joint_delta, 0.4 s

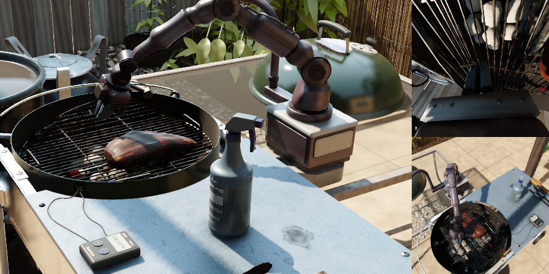R joints 27 50 -1 76 -17 30 -17, 499 -296 865, 29 -33 -90, 0 94 -34, 6. Camera 1157 1297 1641, -48 -76 -44, -85 52 2

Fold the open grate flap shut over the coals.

R500500500500500500500497
